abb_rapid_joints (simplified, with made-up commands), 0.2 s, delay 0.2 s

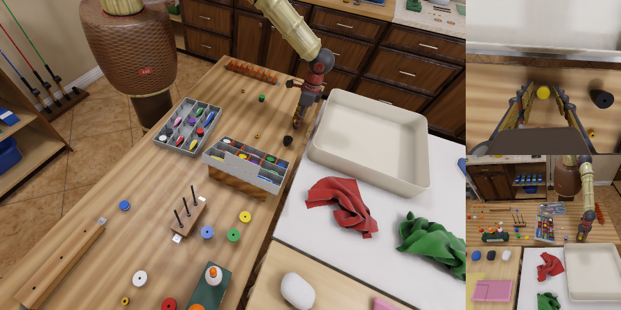R joints -40 78 11 35 0 56 -4, 654 531 31, 0 0 -100, 70 -72 0, 45. Torso joints 420. Base. Camera 1139 -46 707, -52 29 -81, 43 90 5
MoveAbsJ [-40.4,78.2,10.6,34.8,0.0,55.9,-3.8], v10, fine, tool0;
g_MoveTo 45.1;
Set_torso [419.7];
Set_base [0.0,0.0,0.0];

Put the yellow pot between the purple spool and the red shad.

MoveAbsJ [-40.4,78.5,10.5,34.7,0.0,56.0,-3.8], v10, fine, tool0;
g_MoveTo 23.1;
Set_base [-0.1,0.0,0.0];
